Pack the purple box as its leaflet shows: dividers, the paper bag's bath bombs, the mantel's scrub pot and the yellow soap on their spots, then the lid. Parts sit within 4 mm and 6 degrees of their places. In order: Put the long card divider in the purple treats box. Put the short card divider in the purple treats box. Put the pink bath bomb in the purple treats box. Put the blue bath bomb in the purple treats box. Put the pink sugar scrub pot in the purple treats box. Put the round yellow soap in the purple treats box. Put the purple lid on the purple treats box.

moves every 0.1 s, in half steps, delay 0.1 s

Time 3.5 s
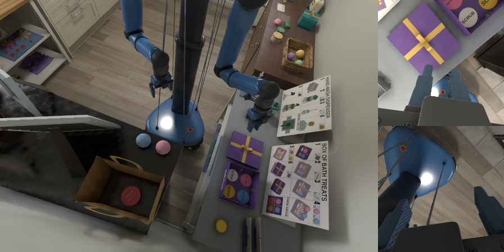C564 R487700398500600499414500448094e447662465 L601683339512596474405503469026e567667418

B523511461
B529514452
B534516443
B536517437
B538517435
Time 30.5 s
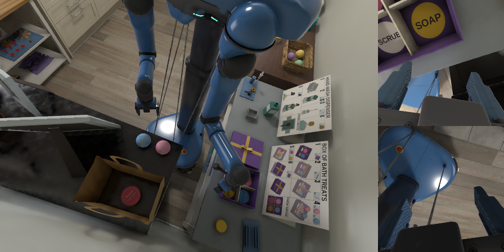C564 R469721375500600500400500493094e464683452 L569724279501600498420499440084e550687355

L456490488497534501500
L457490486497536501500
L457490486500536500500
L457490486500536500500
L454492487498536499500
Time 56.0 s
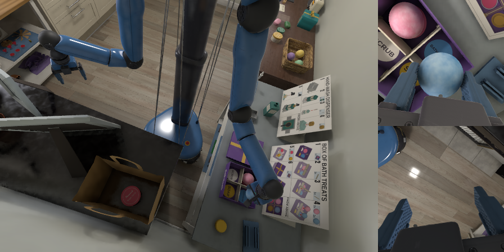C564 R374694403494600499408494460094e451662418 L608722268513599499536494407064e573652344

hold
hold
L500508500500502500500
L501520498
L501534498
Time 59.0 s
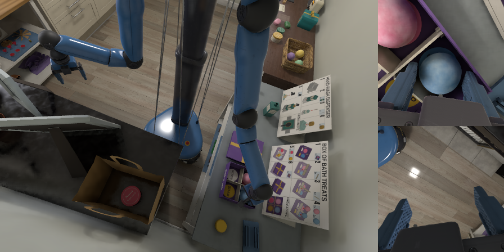C564 R374694403494600499408494460094e451662418 L608740268513599498536493407068e576648337

L477420496499504502500
L454418492498506503500
L435422488497506505500
L426426484496508507500
L421428484496508507500
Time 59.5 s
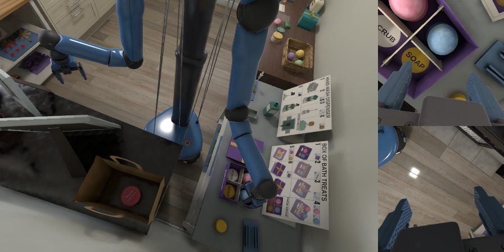C564 R374694404494600499408494460094e451662418 L597718265510599494532491406082e570653345

L421428484496508507500
L421428484496510507500
L423428485498510508500
L422426482498508508500
L422426482496508507500
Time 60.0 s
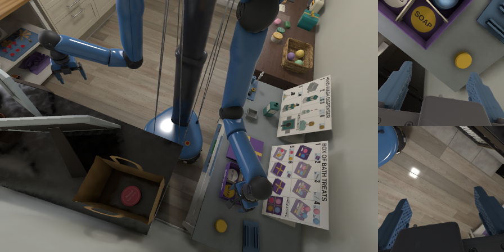C564 R374694403494600499408494460094e451662418 L575698261503599490525489404082e564654345

L424426483496508507500
L423426485495508509500
L421426484495510509500
L423428485496508507500
L424426483491508507500
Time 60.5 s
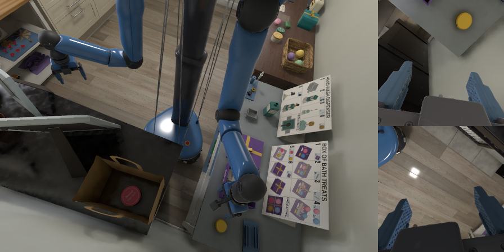C564 R374694403494600499408494460094e451662418 L554677256495599485518486403082e559651339

L422426482486510508500
L422428482483510509500
L420430486482510510500
L417434491484510511500
L415438494487510511500
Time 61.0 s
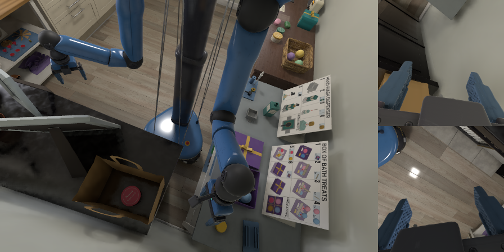C564 R374694403494600499408494460094e451662418 L534659252487596473511475404082e552647333

L412444500491512511500
L409448505493514512500
L406452510493514512500
L404458513496514511500
L401462519500514512500
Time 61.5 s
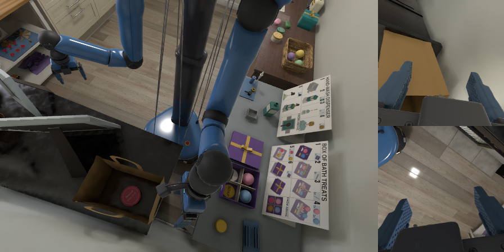C564 R374694403494600499408494460094e451662418 L506642253473590467502466406082e542643329

L401466523503514511500
L400468525506516510500
L401470526507516509500
L412480523509514505500
L431498520511510502500
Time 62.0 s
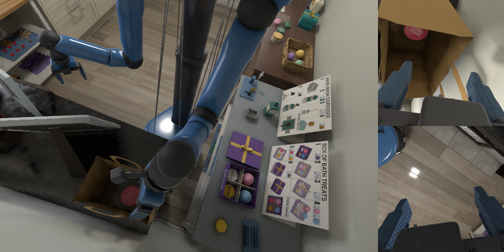C564 R374694403494600499408494460094e451662418 L479634259461589476492470405082e530636326

L462528513515506495500
L491554507518502490500
L503564506520500489500
L505566507519500488500
L504566509519500488500
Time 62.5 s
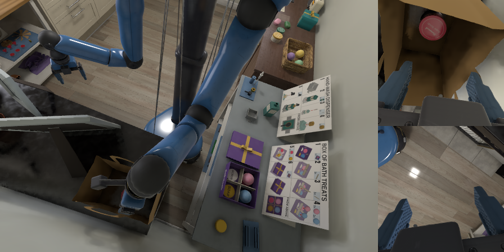C564 R374694403494600499408494460094e451662418 L472645262467594492487487402082e525633325

L503566511519500488500
L497564510512500491500
L489562507506500497500
L484560504503500499500
L481554501
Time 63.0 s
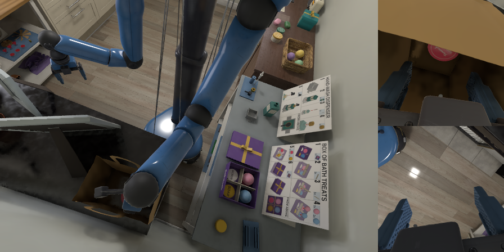C564 R374694403494600499408494460094e451662418 L470664264474597504486501401082e525634326

L481546501
L482540499
L487532499
L492520498
L497510498
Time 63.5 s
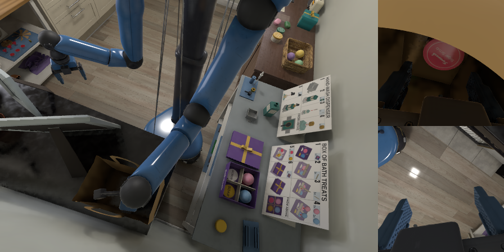C564 R374694403494600499408494460094e451662418 L466675264474597504486500401082e524634328

hold
hold
hold
hold
L500508500
L502520501
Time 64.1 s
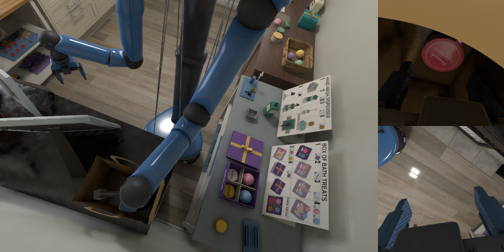C564 R374694403494600499408494460094e451662418 L466676264474597504486500401082e523634328

L503534499
L504542498500498500500
L503540499
L503534499
L502520501
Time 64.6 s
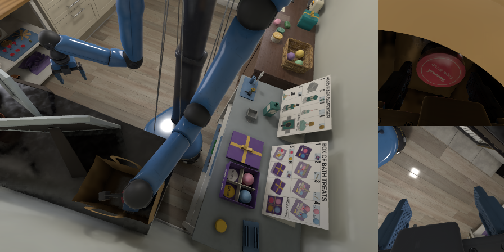C564 R374694403494600499408494460094e451662418 L466686263474597504487500401082e524635328

L502508501
L500502500
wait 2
L500500500500500500460
L500500500500500500460
L500500500500500500460
hold
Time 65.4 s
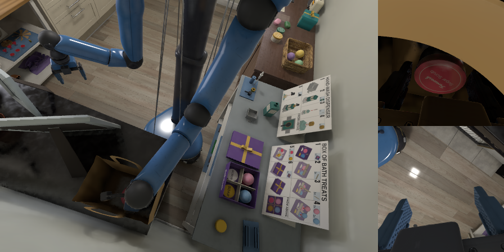C564 R374694403494600499408494460094e451662418 L466688263474597504487500401082e524636329

hold
L500498500500500500460
L500498500500500500490
L500498500500500500490
L500498500500500500490
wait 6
L502498501
hold
L502498501
hold
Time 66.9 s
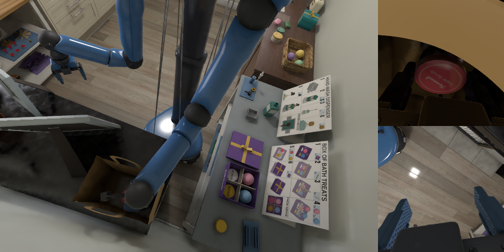C564 R374694403494600499408494460094e451662418 L466688263474597504487500401073e524636329

hold
L500490500
L502478501
L506458501
L510440503
L512430503
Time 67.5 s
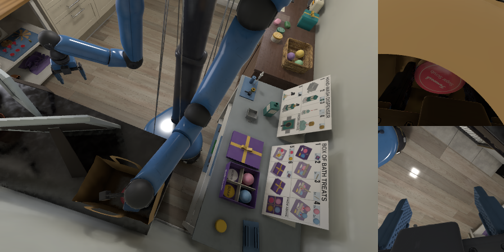C564 R374694403494600499408494460094e451662418 L467681264474597503487500401073e525636329

L515430502
L518430501
L518432501500502500500
L514430499499502502500
L511430497495500504500
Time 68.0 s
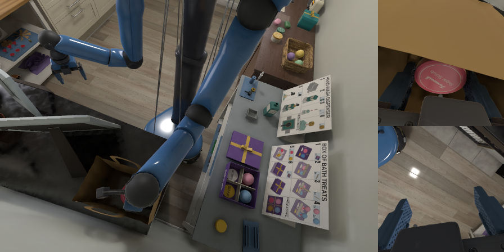C564 R374694403494600499408494460094e451662418 L472662264474597503486500401073e525634327

L507428492486500508500
L503428490480500511500
L503428490480500514500
L501428491480500514500
L501430491478500515500
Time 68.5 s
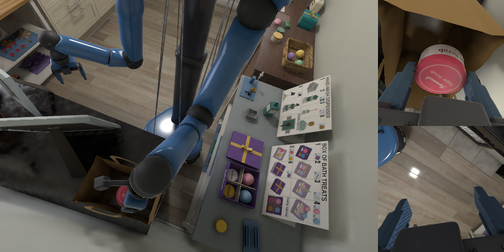C564 R374694403494600499408494460094e451662418 L473642261465593489487483402073e526634325

L509436489478498515500
L543456479483490509500
L578480469489482503500
L597494464495478501500
L603498463496478500500
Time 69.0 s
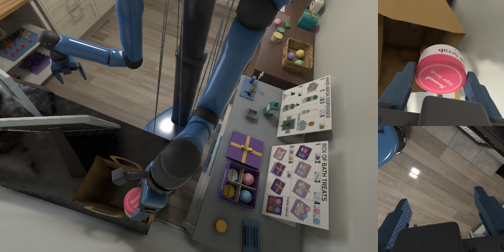C564 R373694404494600499408494460094e451662418 L485631256460587470498467406073e531636325

L600502468495478497500
L595512477495480497500
L590522488498482496500
L586530499500484496500
L582542511503488495500
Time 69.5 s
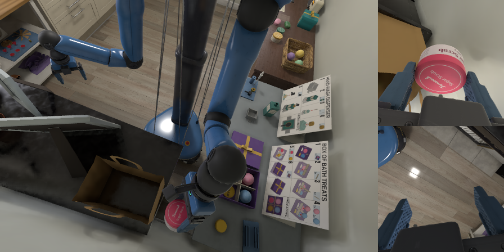C564 R374694403494600499408494460094e451662418 L512634249468586461516464408073e543640326

L578552520506490494500
L572562531507492495500
L568570538510494494500
L568572542512494495500
L567572544514494496500
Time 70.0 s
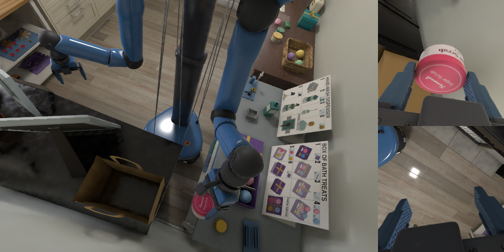C564 R374694403494600499408494460094e451662418 L532651257475590465521469407073e553649336

L565572543515494495500
L568574542516494496500
L567574544518496497500
L567572544518496497500
L567572544521494496500
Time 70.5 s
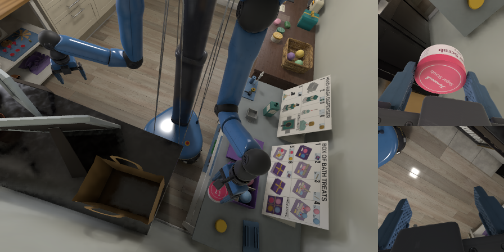C564 R374694403494600499408494460094e451662418 L551672269480595478525483405073e560656350

L566572546521494496500
L566572546519496499500
L565572543518496501500
L566572541513496498500
L566572541506496497500
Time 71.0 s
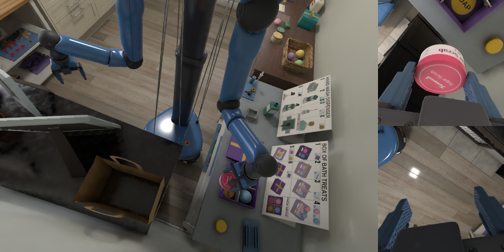C564 R374694403494600499408494460094e451662418 L570692281481598495530500405073e564659358

L566572541504494498500
L566570541503494499500
L565570540503496499500
L564568537504496498500
L552556530502496497500
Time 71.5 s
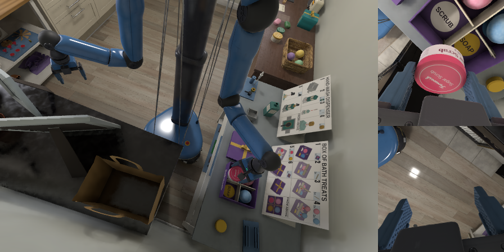C564 R374694404494600499408494460094e451662418 L588713292482598498534504406073e566661366

L536538521
L518518513501498498500
hold
hold
hold
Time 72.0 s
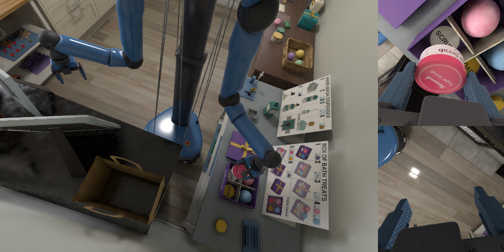C564 R374694403494600499408494460094e451662418 L595720297483599498536504407073e567661368

hold
L501508498
L500518500
L500530500
L499542502
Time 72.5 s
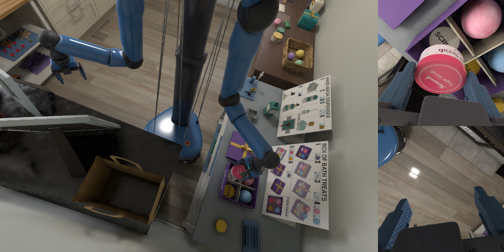C564 R374694403494600499408494460094e451662418 L594723296483599498536504407073e567661368

L500548500
L500550500
L500546500
L499542502
L500530500
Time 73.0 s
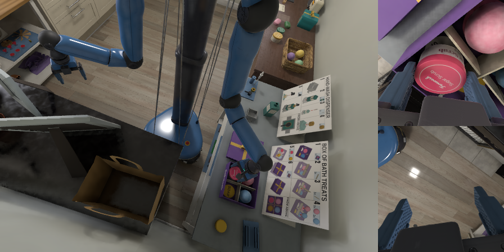C564 R374694403494600499408494460094e451662418 L594737296483599498536505407073e568661366

L500516500
L500508500
L500504500
L500502500
hold
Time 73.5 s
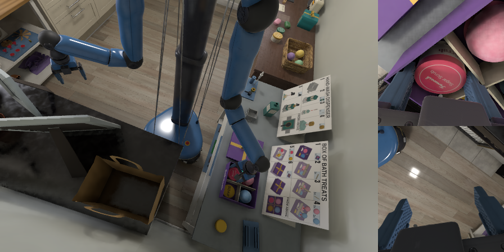C564 R374694403494600499408494460094e451662418 L594741296484599498536504407073e568660365

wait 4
L499500502
hold
hold
L500500500
L500500500500500500510
L500500500500500500505
